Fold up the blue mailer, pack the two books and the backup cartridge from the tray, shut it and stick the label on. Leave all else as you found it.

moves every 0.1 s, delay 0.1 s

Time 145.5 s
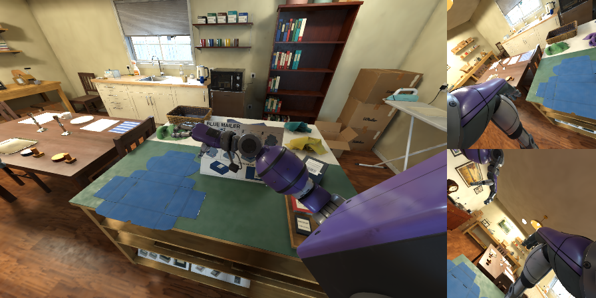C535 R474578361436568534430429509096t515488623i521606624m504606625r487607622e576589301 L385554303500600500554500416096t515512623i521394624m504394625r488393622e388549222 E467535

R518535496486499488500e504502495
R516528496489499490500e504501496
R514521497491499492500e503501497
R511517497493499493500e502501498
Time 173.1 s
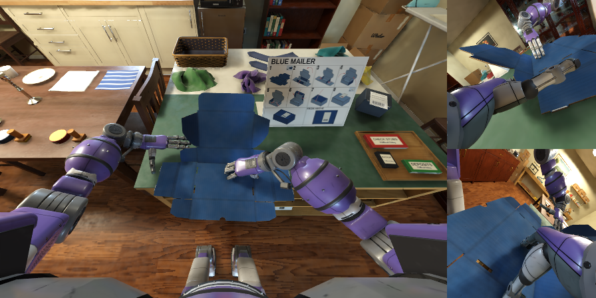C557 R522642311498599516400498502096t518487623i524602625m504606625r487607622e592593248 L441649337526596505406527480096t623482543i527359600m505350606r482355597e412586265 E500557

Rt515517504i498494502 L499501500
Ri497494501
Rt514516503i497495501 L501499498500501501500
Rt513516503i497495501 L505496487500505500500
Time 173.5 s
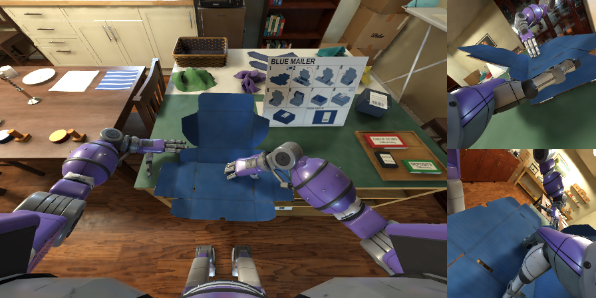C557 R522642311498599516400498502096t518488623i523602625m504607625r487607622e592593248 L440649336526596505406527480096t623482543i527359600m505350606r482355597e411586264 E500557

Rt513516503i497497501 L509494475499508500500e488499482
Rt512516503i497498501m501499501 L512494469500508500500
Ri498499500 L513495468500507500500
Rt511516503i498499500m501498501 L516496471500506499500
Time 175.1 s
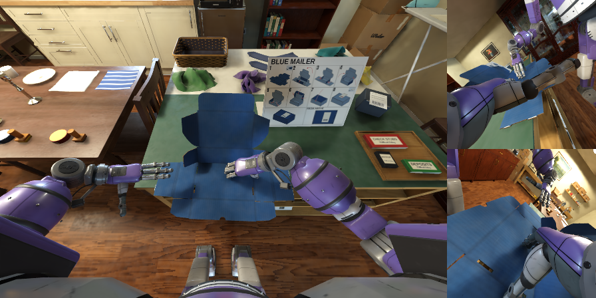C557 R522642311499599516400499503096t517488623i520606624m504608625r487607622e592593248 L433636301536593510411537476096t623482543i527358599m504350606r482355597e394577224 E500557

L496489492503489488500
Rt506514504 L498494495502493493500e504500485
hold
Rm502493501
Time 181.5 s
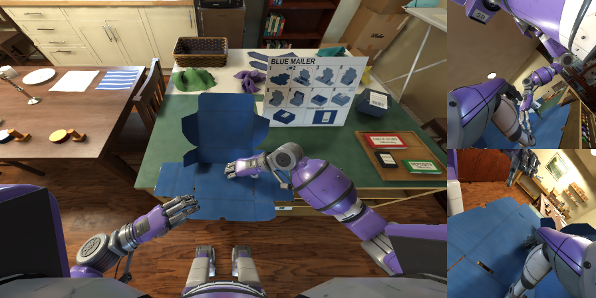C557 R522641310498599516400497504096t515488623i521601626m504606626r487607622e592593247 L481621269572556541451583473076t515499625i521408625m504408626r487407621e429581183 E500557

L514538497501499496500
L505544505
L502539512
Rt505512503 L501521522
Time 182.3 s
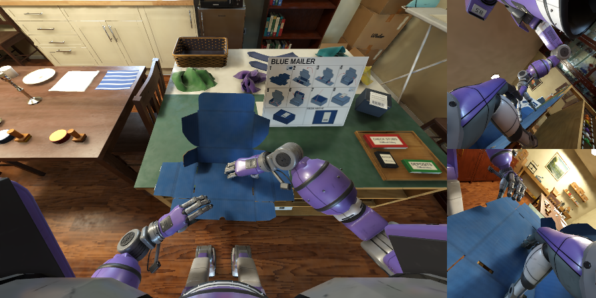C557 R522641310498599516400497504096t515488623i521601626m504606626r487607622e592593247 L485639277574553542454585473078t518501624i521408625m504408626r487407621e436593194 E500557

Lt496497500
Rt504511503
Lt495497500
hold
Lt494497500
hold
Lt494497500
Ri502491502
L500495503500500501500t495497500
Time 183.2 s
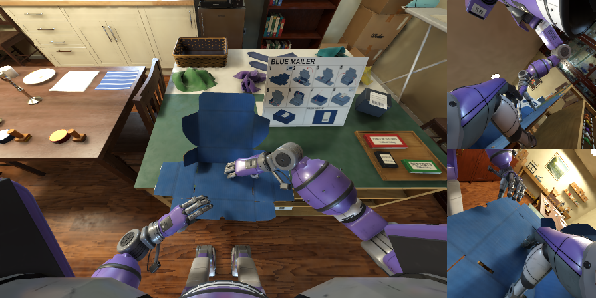C557 R522642310498599516400497504096t515488623i521600626m504606626r487607622e592593247 L485639276574553542454585473077t515499624i521408625m504408626r487407621e436593194 E500557

R502514496498499500500 L501485503499498502500e495492490
Ri502491502 L502477506497496505500t495496500e492487485
L504476511494494510500t496496500
L505477516492493513500
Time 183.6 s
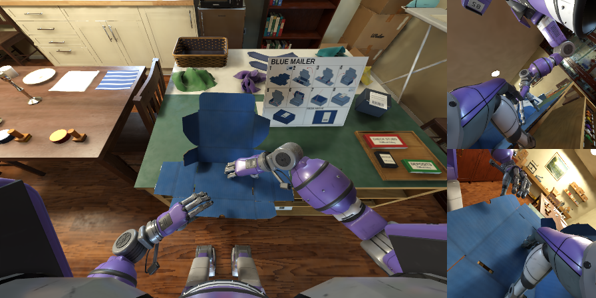C557 R522642311498599516400497504096t515488623i520600626m504606626r487607622e592593247 L486632279567561543450579466077t513500624i521408625m504408626r487407621e434589189 E500557

L506481520491493514500
L506484523490493513500t499495501
Rt505510503i503491502m500500499 L505486525491493512500t500494501e471500519
L503488526493492509500e491508517
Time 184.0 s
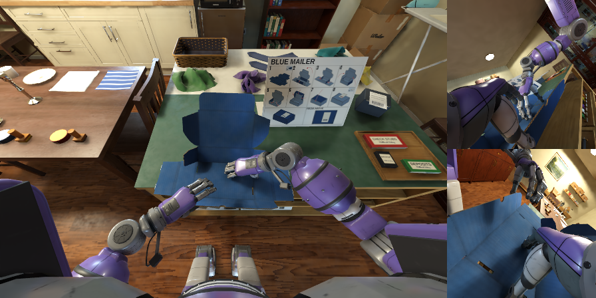C557 R522642311498599515400497504096t515488623i520600626m504606625r487607622e592593247 L488626287549578539440563450079t513502624i521408625m504408626r487407621e423586193 E500557

L501492529496490505500t499492501e516515510
L499496530498488502500t498490501e530517505
L499501529499486501500e537516503
Rm500500501 L499506526499486501500t497489501e541514502
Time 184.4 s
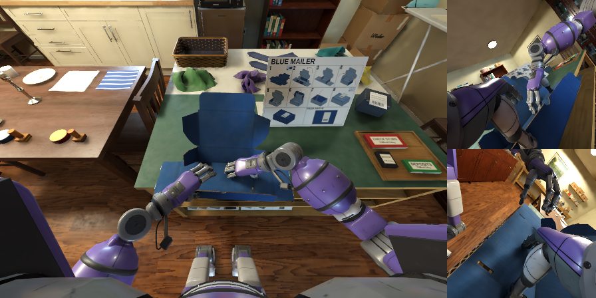C557 R522642310498599516400497504096t515488623i520600626m504606625r487607622e592593247 L487624299539582543447558438079t516502624i521408625m504408626r487407621e433592195 E500557

Ri504491502 L499509522500488501500e541511501
L499509516500491501500t496489500e532507502
L499507509t496490500e516503501
L500504501500501500500
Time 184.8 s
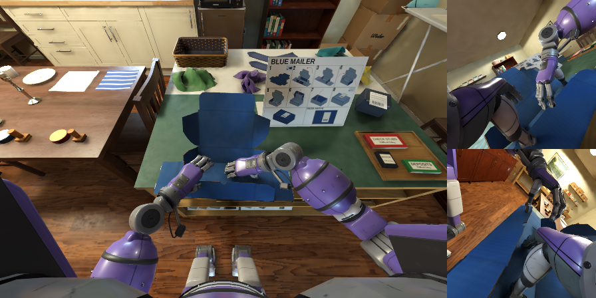C557 R522642311498599516400497504096t515488623i520600626m504606626r487607622e592593247 L487626306532582547455557431074t516497625i521408625m504408626r487407621e445596196 E500557

L501498489500508500500
L502495478500514500500
Rt504509503 L502496471500516500500t498497500
L502500468501516499500t499500500e455482496
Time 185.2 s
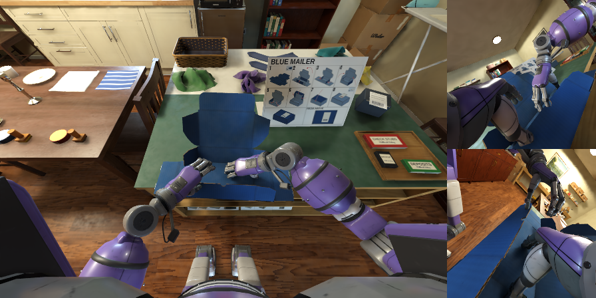C557 R522642311498599516400497504096t515488623i521600626m504606626r487607622e592593247 L487623298539582542445557440069t513492625i521408625m504408626r487407621e432592195 E500557

L499503466503514496500t500502500e457477494
L493499466504511494500t500504500e462473490
Ri504491502 L481484473503506496500t501505500e468469486
L472474483501505500500t502505500
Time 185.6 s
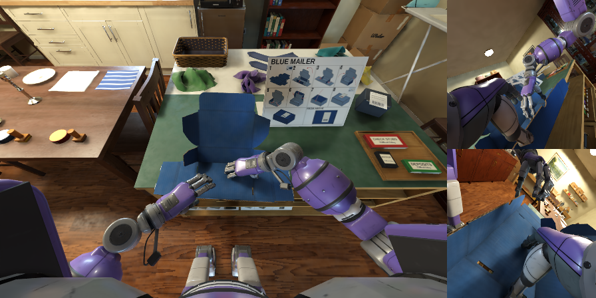C557 R522642310497599515400497504096t515488623i521600626m504606626r487607622e592593247 L484620284549577540440563451072t513495625i521408625m504408626r487407621e416581190 E500557

L469482490498509505500
L468495493496514508500
L469503496496516509500
L471506496497516509500
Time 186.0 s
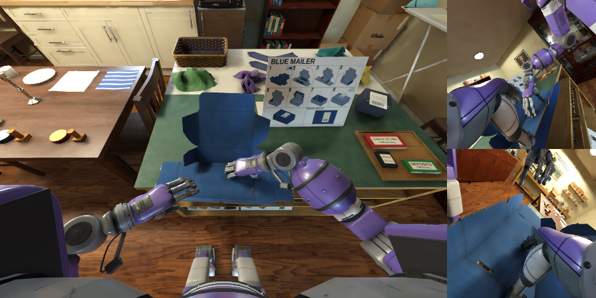C557 R522642310497599515400497504096t516488623i521600626m504606626r487607622e592593247 L471616280547583529427555461075t514498625i521408625m504408626r487407621e402571194 E500557

L473507496497516510500
Rt503508503 L473507496496516510500
L473506497496516510500
L473506497496516510500
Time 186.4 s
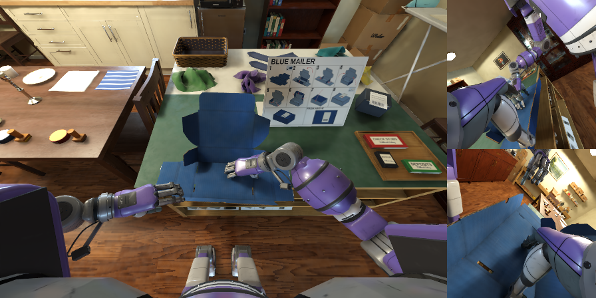C557 R522642310497599516400496504096t515488623i521600626m504606626r487607622e592593247 L459619278540590515412543478075t514498625i521408625m504408626r487407621e392565204 E500557

L472507497496516510500
Rt503507503 L473507497497516510500
Rt503506502 L473506496497516510500e484483524
L477505496497514509500e487485522
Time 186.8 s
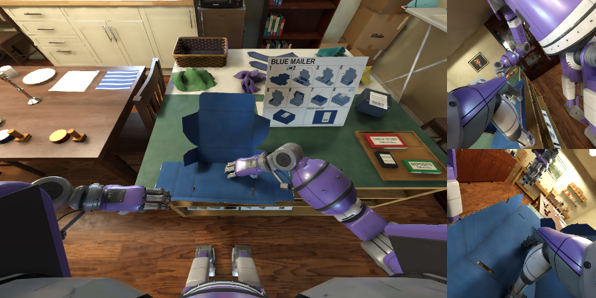C557 R522642310497599516400497504096t515487623i521600626m504606626r487607622e592593247 L447622276529596503404529498075t514498625i521408625m504408626r487407621e385559214 E500557

L486504498e493491514
L496502500499502502500
hold
hold
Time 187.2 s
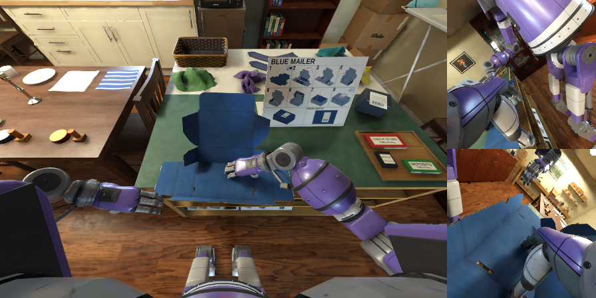C557 R522642311497599516400497504096t515487623i521600626m504606626r487607622e592593247 L443623275524597499403524504075t514498625i521408625m504408626r487407621e383556217 E500557

hold
Rt503508503
L501500501
Ri503492502 L502500501
Rt503509503
hold
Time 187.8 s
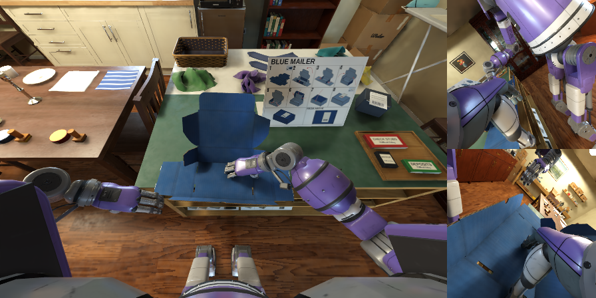C557 R522642311497599515400497504096t515487623i521600626m504606626r487607622e592593247 L443622275524597499403524504075t514498625i521408625m504408626r487407621e383556217 E500557

hold
Ri503493501 L502521500500501500500t501502500i500498500m500498500r500499500
L505539502t501508500i500493500m500492500r500493500
Ri503494501 L510535513500501500500t501513499i500488499m500487500r500491500
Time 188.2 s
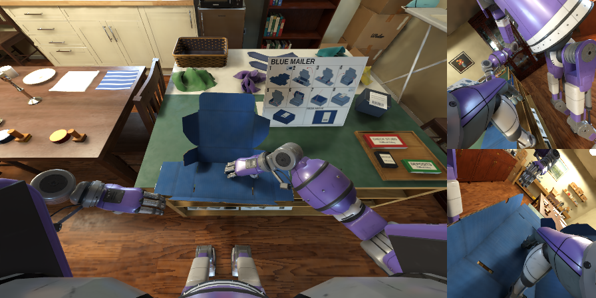C557 R522642311497599516400497504096t515488623i521600626m504606626r487607622e592593247 L444631276524597499403524505080t515501625i521405626m504406626r487405621e385561219 E500557

Ri504493502 L513519524t500512499i500490499m500488500r500488500
Ri504492502 L513507530i500494499
L513502531t500502499r500494500
L515500531r499497500
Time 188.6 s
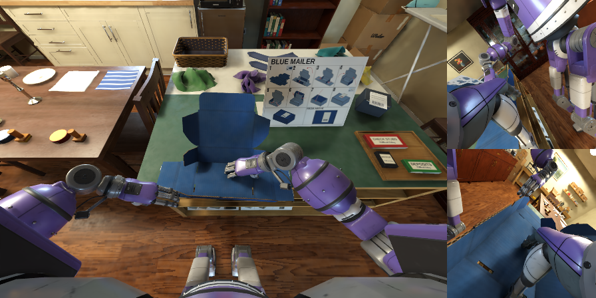C557 R522642311497599516400497504096t515488623i521600626m504606626r487607622e592593247 L450636286524597499403524506096t515512623i521394624m504394626r488394622e390572228 E500557

L519500529r499497500
L522500524
L524500516
L527500511
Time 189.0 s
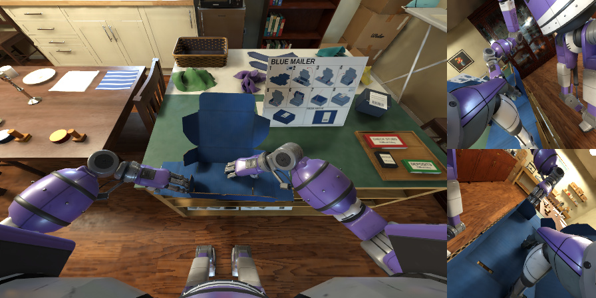C557 R522642310497599515400497504096t515488623i521600626m504606626r487607622e592593247 L458636296524597498403524506096t515512623i521397625m504394626r487392622e395579237 E500557

Ri503492502 L522500508i500497499r500501500
L495500511
Rt503508502 L466500514500498499500i500496499
L461499511500491498500r500501500
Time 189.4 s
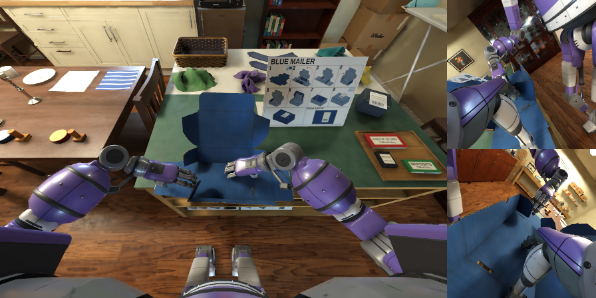C557 R522642310498599515400497504096t515488623i521600626m504606626r487607622e592593247 L457635301525597499403525505096t515512623i521394624m504394626r487393622e396580240 E500557

L471498505500485496500i500499500
L480497502501481496500
L483498501501480496500
L485501500501481496500
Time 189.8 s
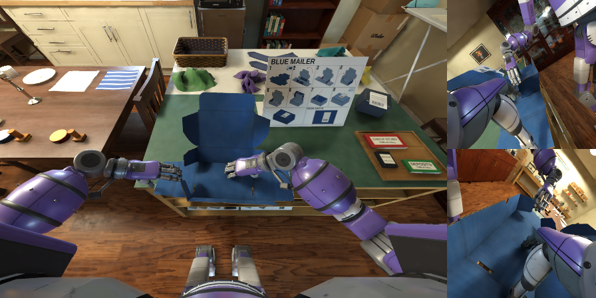C557 R522642311498599515400497504096t515487623i521600626m504606626r487607622e592593247 L447634303530595506407530481096t515512623i521394624m504394626r487393622e393576230 E500557

L487506499501483496500i500501500
Rt503509503i503493502 L497517499500489497500
Ri503493501 L508525500500495499500
Ri504494501 L517514501
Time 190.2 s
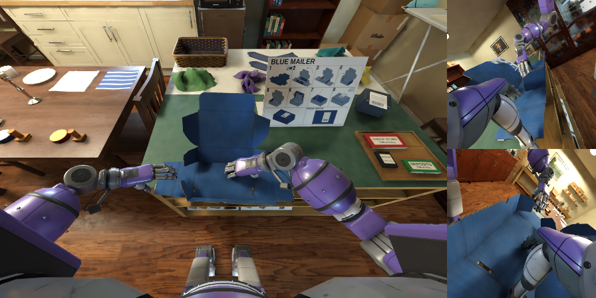C557 R522642311498599515400497504096t515487623i521600626m504606626r487607622e592593247 L445640302532594512413535465096t515512623i521395624m504394626r487393622e396579224 E500557

Ri504495501 L520496500
L515480499500500499500
Rt503509503i504494502 L511471499501500497500t501493503
L513468499501500495500t503489505
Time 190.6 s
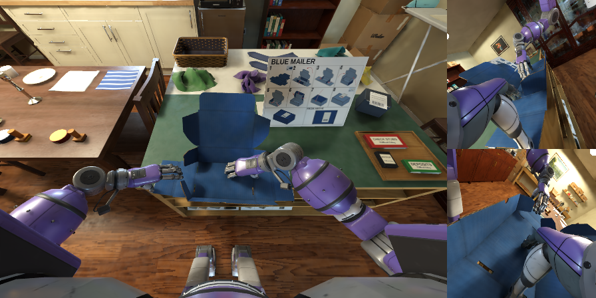C557 R522642311497599515400497504096t515488623i521600626m504606626r487607622e593593247 L451634302533593513413535466096t512521619i521395624m504394626r487393622e395577223 E500557

L517469499502500494500t504487505
Ri503494501 L523474498502500493500t505485505
Ri503495501 L527479497503500491500t505485504
Ri504496501 L531486498503500491500t504489503
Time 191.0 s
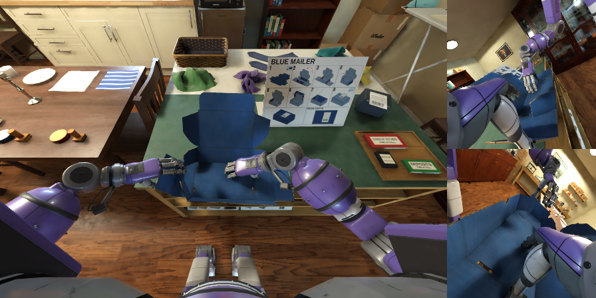C557 R522642310497599515400497504096t515488623i521600626m504606626r487607622e592593247 L459622301541590516417544467096t515510623i521395624m504394626r487393622e395577220 E500557

L533492498503500491500e512513496
L533500497504500491500e517517496
L529507498504500491500t503496502
Rt503508502m500500499 L519507499t502497501
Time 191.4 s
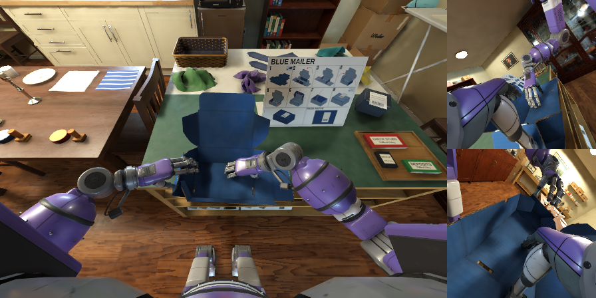C557 R522642311498599515400497504096t515488623i521601626m504606626r487607622e592593247 L472621300552583521423556470096t515510623i521395624m504394626r487393622e401583219 E500557

L508504500t503496501
Ri503496501 Lt502497501
hold
Lt501499500
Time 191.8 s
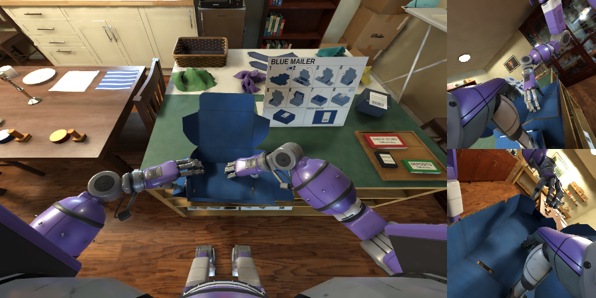C557 R522642310498599515400497504096t515488623i521601626m504606625r487607622e592593247 L474622300553582521424557470096t516509624i521395624m504394626r487393622e402584219 E500557

Ri503497501m500500501
Lt501499500
Lt501499500
hold
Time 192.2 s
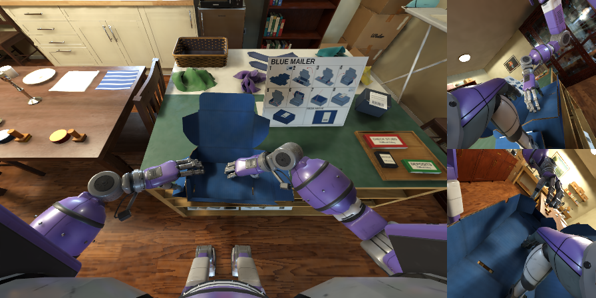C557 R522642310498599515400497504096t515488623i521601626m504607626r487607622e592593247 L474622300553582521424557470096t516510623i521395624m504394626r487393622e402584219 E500557

hold
Ri503497500
Ri503498500 L499500500500499499500
Rm500500499 L485496501501497495500
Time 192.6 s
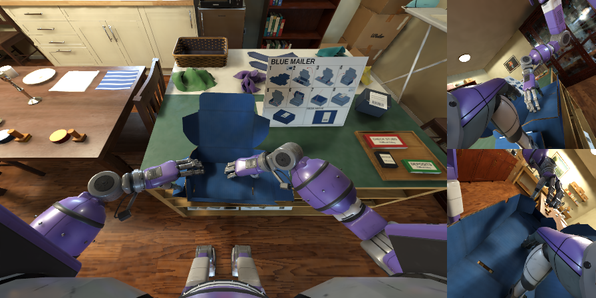C557 R522642310498599515400497504096t515488623i521601625m504606626r487607622e592593247 L474622300553582521424557470096t515511623i521395624m504394626r487393622e402584218 E500557

Ri503496501 L467493502504494491500t502497500
Rt504508502i503494502 L457499502506493488500
Ri503493502 L456509500507495485500
L465522499507497484500t500499500
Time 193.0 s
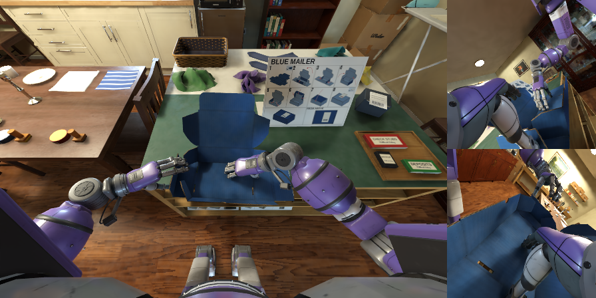C557 R522642311498599515400497504096t515488623i521601625m504606625r487607622e592593247 L458621300564570531437571469096t517508623i521395624m504394626r487393622e407586211 E500557

Ri503494501 L477532499507499485500t499503500
Rm500500501 L495534499506500488500t498504500
Ri503493502 L510531498505500491500t499504500
L523521498t499502500
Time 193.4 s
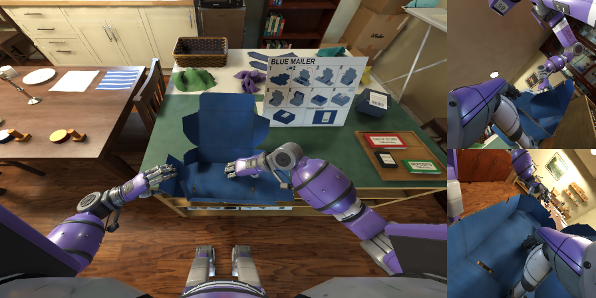C557 R522642310498599515400497504096t515487622i521601625m504607625r487607622e592593247 L455634299576554538452584476096t516511623i521395624m504394626r487393622e418595216 E500557

Rt504508502i503492502 L529508499e512505497
Ri503492502 L524493499500502500500e502500494
Rt504507502 L515481499500504500500
Ri503492502 L512475500500508500500
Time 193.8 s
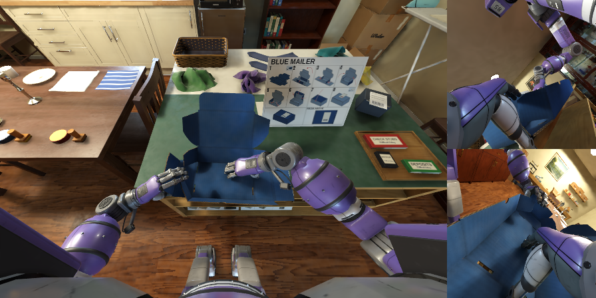C557 R522641310498599515400497504096t515487622i521600626m504607626r487607622e593593247 L464632298577553536452585478096t513516622i521395624m504394626r487393622e420595214 E500557

Rt504507502 L514472501500512500500t503496502
L517475506500515500500t503495502
Rt504507502 L519480511499516500500t502494502
Rt504506501 L521486514499517501500
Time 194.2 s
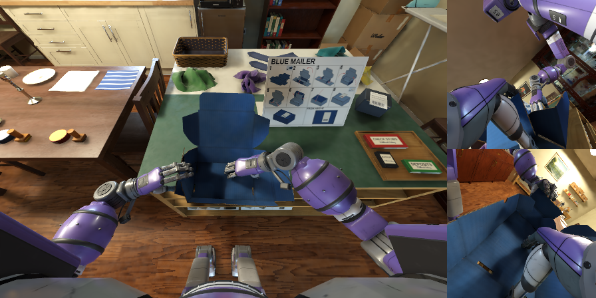C557 R522641310497599515400497504096t515487622i521600626m504607626r487607622e592593247 L471622300582554520448584487096t516515622i521395624m504394626r487393622e415595222 E500557

L521491513500518502500t500494502
Rt504505501 L522494511500514500500
Ri503493502 L525496509500510497500t498492502
L526500505500505497500t497491503
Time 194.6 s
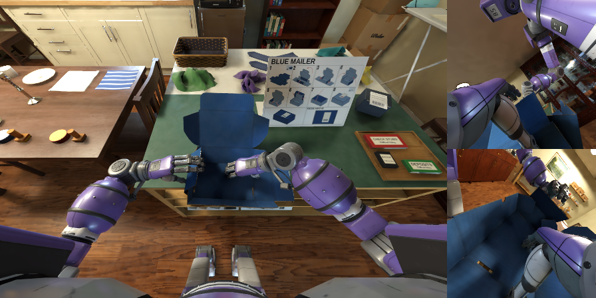C557 R522641310498599515400497504096t515487622i521600626m504607626r487607622e592593247 L480619303584554502446584498096t518516622i521395624m504394626r487393622e417596236 E500557

Ri503493501 L524504502e510505507
Ri503494501 L517504501t495489503
Ri503495501
Ri503495501 L496500502t494487504
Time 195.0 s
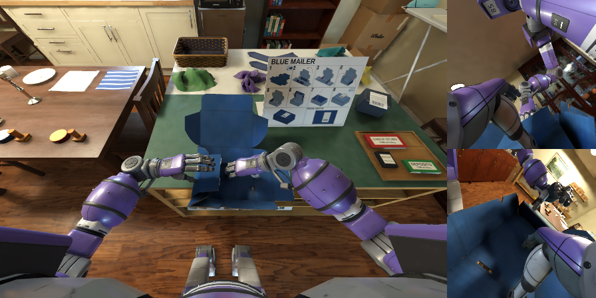C557 R522642310498599515400497504096t515487622i521600626m504606626r487607622e593593247 L486620303584554501446584499096t518517622i521395624m504394626r487393622e419597238 E500557

L484497502t494486504
L476499502t495489503
Ri502493502 L474503502
Rt504505501i502492502 L481504502500500499500t499497500
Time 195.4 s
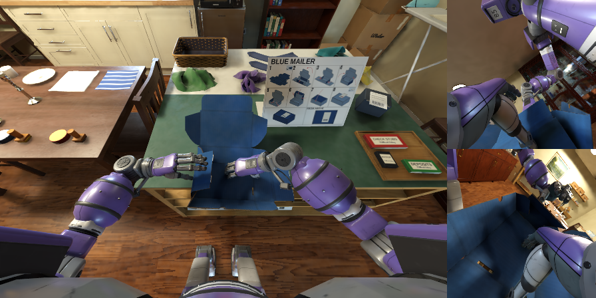C557 R522642310498599515400497504096t515487622i521601625m504607626r487607622e592593247 L477619304585553501447585499095t512504625i521395624m504394626r487393622e416596238 E500557

Lt500501500
Lt501503499
Rt504506501 Lt501505499
Lt502505499
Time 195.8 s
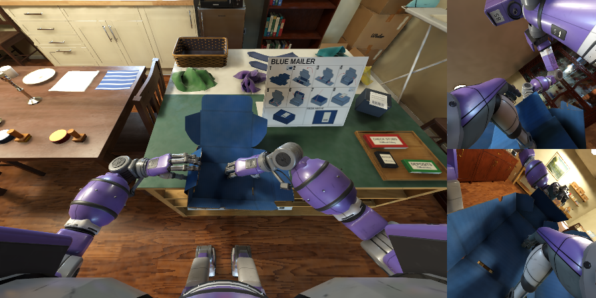C557 R522642310498599515400497504096t515487622i521601626m504607626r487607622e592593247 L475620304585553501447585499096t512508624i521395624m504394626r487393622e415595238 E500557

Lt502504499
Ri503491502 Lt503503499
L500501501
hold
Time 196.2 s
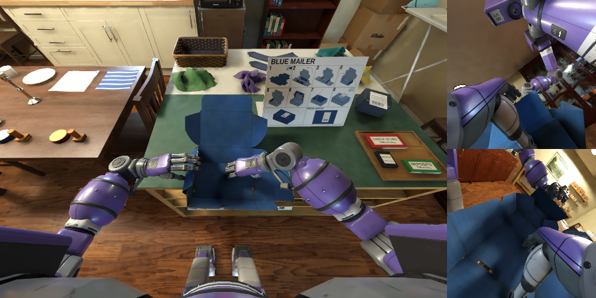C557 R522642310498599515400497504096t515487622i521601626m504607626r487607622e592593247 L475620304585553501447585499096t514512623i521395624m504394626r487393622e415595238 E500557

Rm500499499 Lt502501500
hold
Ri502490502
Rm500501500 Lt501498500
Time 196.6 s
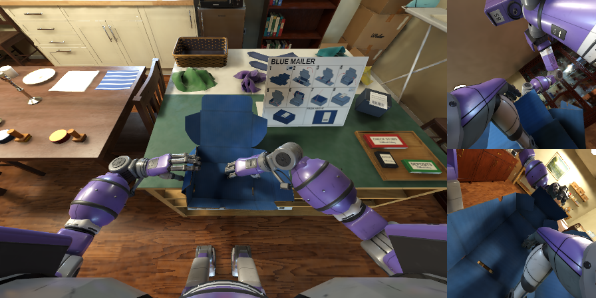C557 R522642310498599515400497504096t515487622i521601626m504606625r487607622e592593247 L475620304585553501447585499096t516514622i521395624m504394626r487393622e415595238 E500557

hold
hold
Lt500497500
Lt500496501
Lt500495501
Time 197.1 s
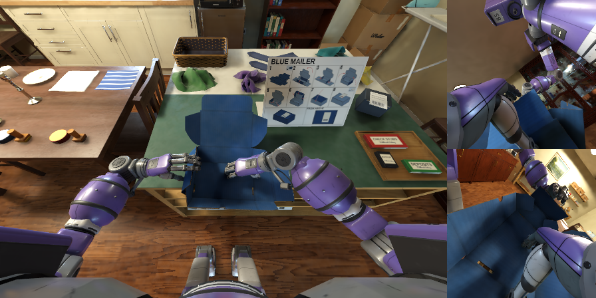C557 R522642310498599515400497504096t515487622i521601626m504607625r487607622e592593247 L475620304585553501447585499096t516512622i521395624m504394626r487393622e415595238 E500557

Lt500494502
L500500501t499491503i500503501m500501499r500501500
L491496501500499503500i500511502m500507500r500506500
L478491503500498508500t499494501i500516501m500512499r500512500
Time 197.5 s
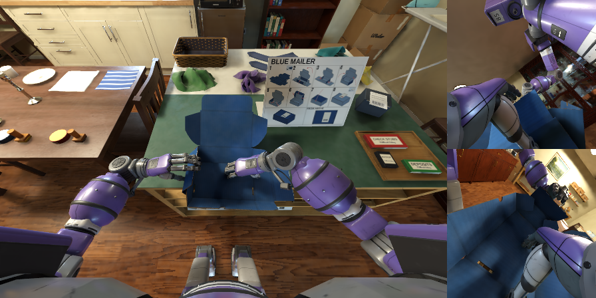C557 R522642310498599515400497504096t515487622i521601626m504607625r487607622e592593247 L474620304585553501447585499096t516508624i521396624m504394625r487394622e414595238 E500557

L478483504499498513500t500499500i500513500m500512500r500511500
L487474504499500516500i500510500m500512500r500511500
L498471503499501517500t500502500m500511500r500511500e472477503
Ri503491502 L505472503499501518500i500504500m500505500r500504500e474476508
